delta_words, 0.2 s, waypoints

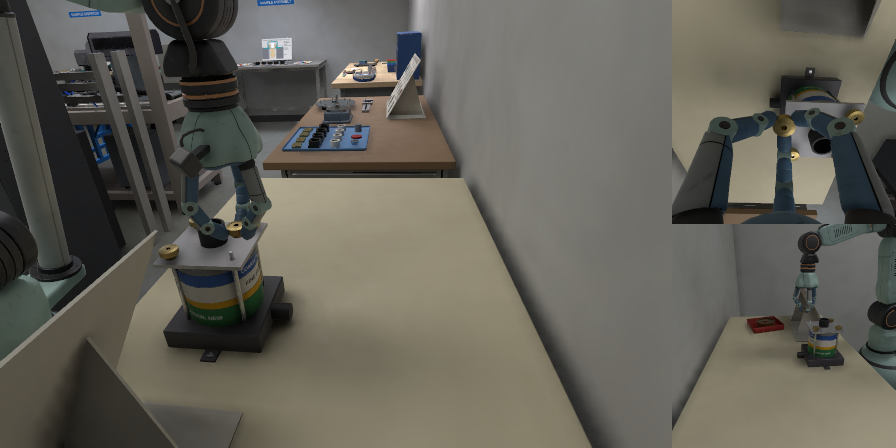R -138 223 425, 0 100 0, -82 0 57, 19, tips 0 -18 145, 16 9 145, -14 9 145. Base. Camera 431, -2 47 88, 100 5 0

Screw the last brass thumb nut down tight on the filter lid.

R left 18 down 16 away 12 ccw 17 tipleft 1 close 15t500520489i475486483m524486484 B500500500
